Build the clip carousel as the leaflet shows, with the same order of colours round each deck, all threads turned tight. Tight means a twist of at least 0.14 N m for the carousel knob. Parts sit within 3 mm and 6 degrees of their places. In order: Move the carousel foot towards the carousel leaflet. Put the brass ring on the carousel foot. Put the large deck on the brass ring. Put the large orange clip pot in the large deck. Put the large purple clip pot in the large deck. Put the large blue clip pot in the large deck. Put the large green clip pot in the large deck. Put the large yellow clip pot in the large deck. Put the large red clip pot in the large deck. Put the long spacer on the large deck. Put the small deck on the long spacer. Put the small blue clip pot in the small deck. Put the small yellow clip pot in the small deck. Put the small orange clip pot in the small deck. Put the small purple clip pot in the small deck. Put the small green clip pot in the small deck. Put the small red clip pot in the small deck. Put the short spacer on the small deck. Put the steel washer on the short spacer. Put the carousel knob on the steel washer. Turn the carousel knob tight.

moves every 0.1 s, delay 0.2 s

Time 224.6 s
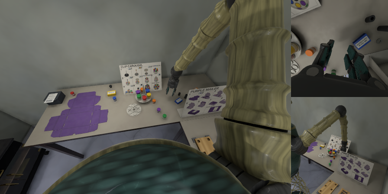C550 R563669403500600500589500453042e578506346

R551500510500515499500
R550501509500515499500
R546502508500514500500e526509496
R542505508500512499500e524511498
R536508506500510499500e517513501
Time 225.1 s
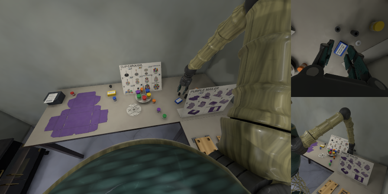C550 R588670407500600500573500432042e590509345

R520512504501506500500
R505514502
R499509500500500499500
hold
hold
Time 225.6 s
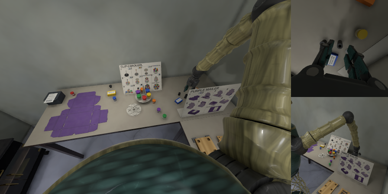C550 R603676410499600500562500422042e598516346

hold
hold
hold
R501507499
R502514499
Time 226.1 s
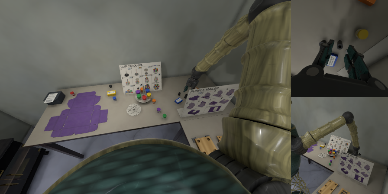C550 R603676410500600500563500422042e598516346

R501519500
R500520500
R500516499
R500509499
hold
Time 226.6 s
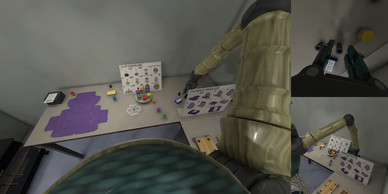C550 R603684410500600500563500422042e598522349

R499501500
R499500500500500500472
hold
hold
hold
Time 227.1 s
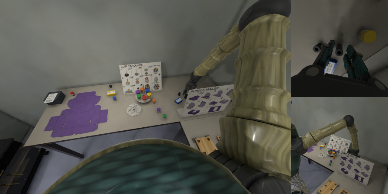C550 R603686410500600500563500422019e598524350

R500499500
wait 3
R499490499
R497480500
R484475500500496500500
R470474500500491500500
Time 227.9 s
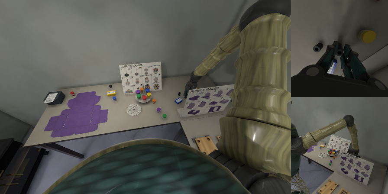C550 R603683410500600500563500422019e598521348

R459475501500487500500e481479495
R453476501500485500500e480480496
R452477500500485500500e478482497
R452478500500485500500e478484496
R451479501500484500500
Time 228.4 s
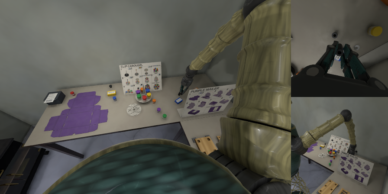C550 R587671411500600500576500435019e590512346

R451478501499484500500
R451478501499485500500
R452479501500485501500
R452479501500485501500
R452479501500485500500e484490496
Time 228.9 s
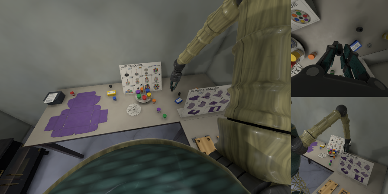C550 R558658411501600500593499462019e574502344

R451479501500485500500
R452478501500485501500
R452478501500485501500
R452478501500485500500
R452479501500484500500
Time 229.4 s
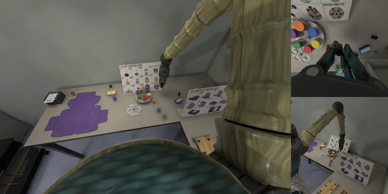C550 R531647412500600500600500490019e564497342

R451479501500484501500e487498499
R452480501500485501500e487499500
R455482501500486500500e485500501
R459487501500487500500
R464494501500489501500
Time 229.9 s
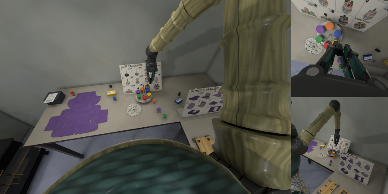C550 R505635413500600500598500520019e554495341

R479504500500493501500
R493511500
R500509500
hold
hold
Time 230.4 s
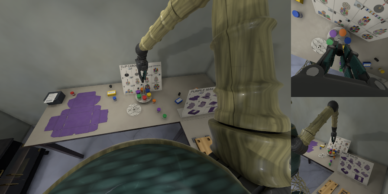C550 R492636413500600500594500533019e549498344

hold
hold
hold
hold
R501502492
R503505486
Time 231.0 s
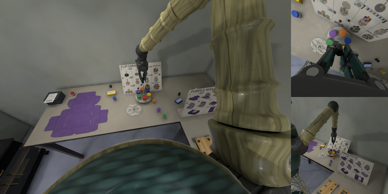C550 R493636413500600500594500533019e549498343

R503507489
R501509495
R500511499
R500511500
R500510500
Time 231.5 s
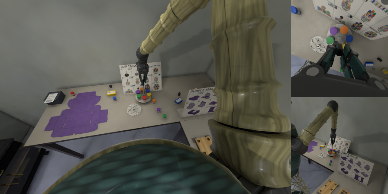C550 R494640409500600500594500533019e549498343

R500512500
R500518500
R500524500
R500527500e495516511
R500527500e495517512
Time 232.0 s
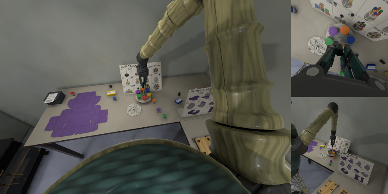C550 R494650409500600500594500533019e546503347

R500528499e493517511
R499528499
R499527500
R500524500
R500518500
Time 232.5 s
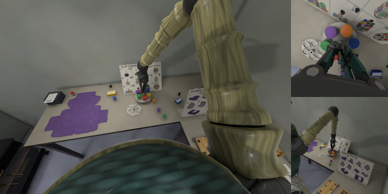C550 R494663409500600500594500533019e543510352

R500511499
R500504500
hold
hold
R500500499500500500513
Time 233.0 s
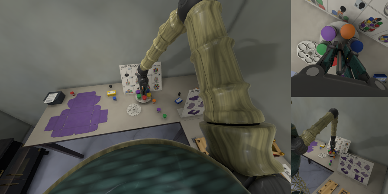C550 R494671409500600500594500533019e540516355

hold
R499499500
hold
hold
hold
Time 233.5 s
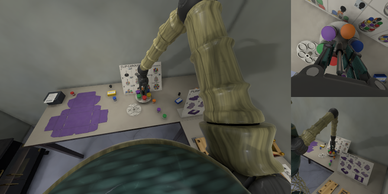C550 R494670409500600500594500533032e540516355

R500490500
R500480500
R500473499
R500471499e510483490
R500469500e511483490
R500469500e510483489
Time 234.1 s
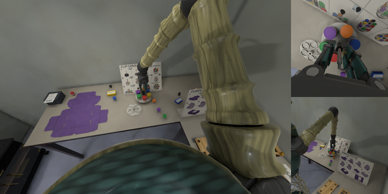C550 R494663409500600501594500533032e542511352

R499467499e509481488
R497467496500500500508e507481487
R488477482500499500500e497481485
R479491465e485484485
R473505458499498499500
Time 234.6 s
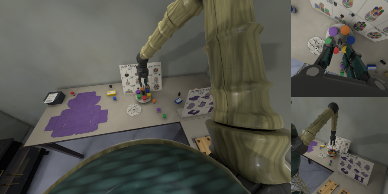C550 R493644408499600501594500533038e546498344

R472514458
R475522461500498500500
R478525465500498500500
R481529470499498500500
R483533475
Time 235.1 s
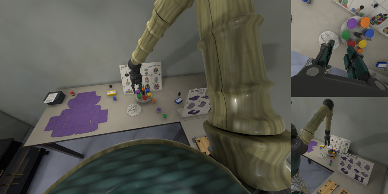C550 R479650386500600501593500536040e530495339

R487536481500499501500
R492536486
R495536490
R497534495
R499528498e488521510
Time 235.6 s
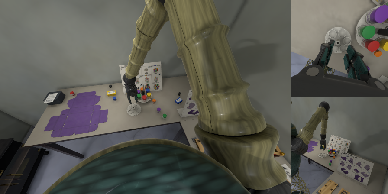C550 R472669375500600500592500538040e514506342

R500520499e493515508
R500509500
hold
hold
hold
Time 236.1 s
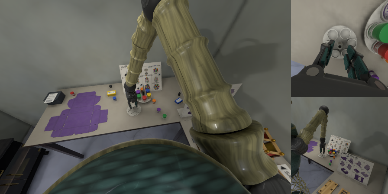C550 R471681374500600500592500538040e510513346

R500500500
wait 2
R500508500
R500517501
R500521501
R501521501
